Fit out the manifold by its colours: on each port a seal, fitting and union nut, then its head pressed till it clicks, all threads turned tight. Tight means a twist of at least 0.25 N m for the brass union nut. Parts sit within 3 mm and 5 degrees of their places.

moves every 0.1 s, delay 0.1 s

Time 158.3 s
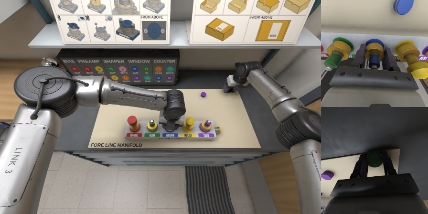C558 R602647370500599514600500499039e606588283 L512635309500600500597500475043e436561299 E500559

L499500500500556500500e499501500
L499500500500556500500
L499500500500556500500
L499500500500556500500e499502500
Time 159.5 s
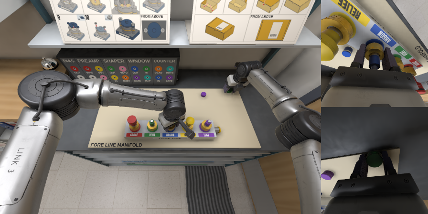C558 R602647370500599514600500499039e606588283 L512635309500600500407500463043e434564299 E500559

L499500502501555500500
L500500502500555500500e500500500
L500500502500556500500
L500500502500556500500
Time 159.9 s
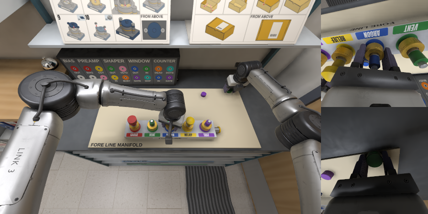C558 R602647370500599514600500499039e606588283 L512635309500600500410500544043e434564299 E500559

L500500501500552500510e500500500
L500500501500533500508
hold
L500500501500502499500
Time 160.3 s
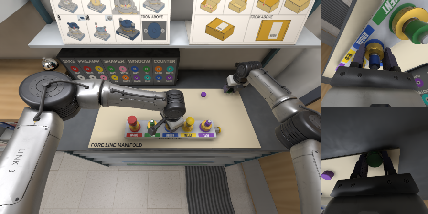C558 R602647370500599514600500499039e606588283 L512635309499600500451500587050e435565299 E500559

hold
hold
hold
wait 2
L501500500500477501500
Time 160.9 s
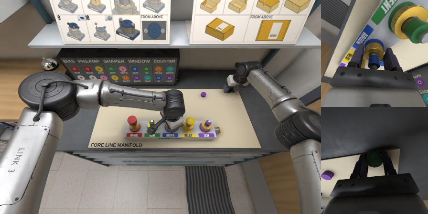C558 R602647370500599514600500499039e606588283 L512635309500600500452500587051e434565299 E500559

L501500500500454501500
L500500500500446500500e501498500
L499500500501445500500
L500500500501445500500
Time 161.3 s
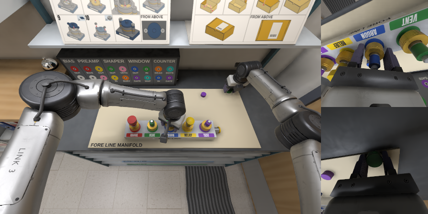C558 R602647370500599514600500499039e606588283 L512635309500600500409500541051e435565299 E500559

L500500499500445500500e501498500
L500500500500444500500
L500500500500445500500e502497500
L500501500500445500500
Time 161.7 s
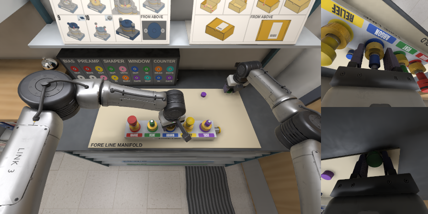C558 R602647370500599514600500499039e606588283 L512635309500600500408500461051e435564299 E500559

L500500500500445500500
L500500500500445500500e502497500
L500500500500445500500
L500499500500445500500
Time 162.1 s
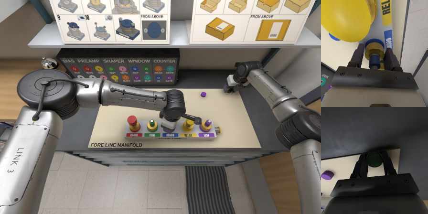C558 R602647370500599514600500499039e606588283 L512635309500600500466500406051e435563299 E500559

L500500500500445500500e501498500
L500500500500445500500
L500500500501445500500e502497500
L500500500500445500500
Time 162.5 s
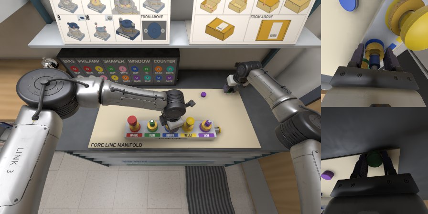C558 R602647370500599514600500499039e606588283 L512635309500600500547500411051e435562299 E500559

L500500500500445500500e502497500
L500500500500444500500
L500500500500445500500e502497500
L500500500500445500500
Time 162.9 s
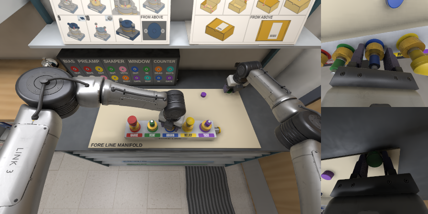C558 R602648370500599514600500499039e606589283 L512635309500600500597500474051e436562299 E500559

L500500500500445500500e500494499
L500500500500445500500
L500499500500445500500
L500499500500444500500
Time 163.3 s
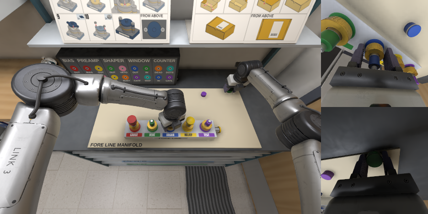C558 R602646370500599514600500499039e606588283 L512634309500600500585500553051e436559299 E500559

L500500500500448500460e502496500
L500501500501465500460
L500500500501486500460
L500500500500516500460
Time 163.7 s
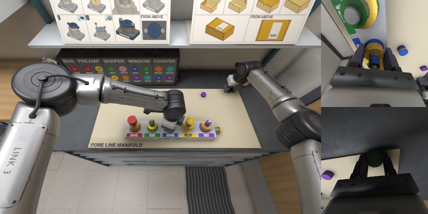C558 R602647370500599514600500499039e606588283 L512635309500600500537500593044e437558299 E500559

L500500501500541500490e499502500
L500500501500552500490
L500500500500554500490
L500500500500554500500e499502500
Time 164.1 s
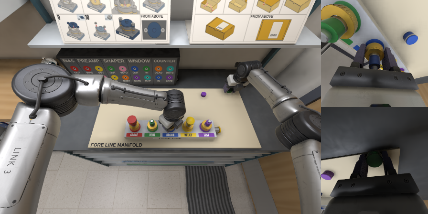C558 R602647370500599514600500499039e606588283 L512635309500600500583500557043e436559299 E500559

L500500500500554500500
L500500500500554500500
L500500500500554500500e499502500
L500500500500554500500
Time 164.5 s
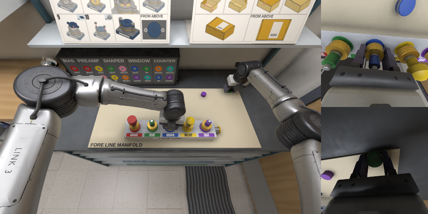C558 R602647370500599514600500499039e606588283 L512634309500600500598500479043e436561299 E500559

L500500500500554501500
L500500500500554501500e499501500
L499500500500553500500
L499500500500554500500
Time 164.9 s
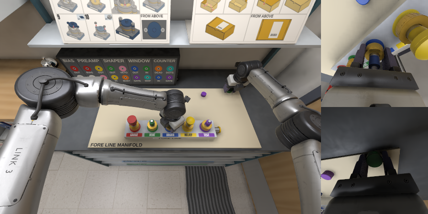C558 R602647370500599514600500499039e606588283 L512635309500600500553500415043e435562299 E500559

L499500501500554500500e499501500
L499500501500554500500
L499500501500554501500
L499500501500554501500e500501500
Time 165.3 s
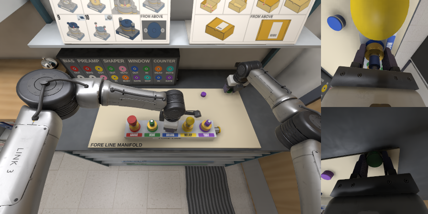C558 R602647370500599514600500499039e606588283 L512635309500600500475500403043e435563299 E500559

L499500501500554500500
L499500501500554500500
L499500501500550500500e500500500
L500500501500531500500
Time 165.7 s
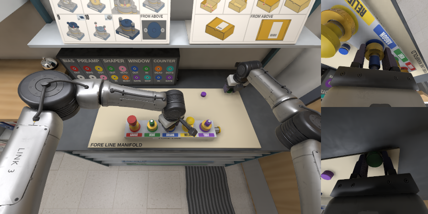C558 R602647370500599514600500499039e606588283 L512635309500600500413500450043e434564299 E500559

L500500501500511500500
hold
hold
L499500501500508500500
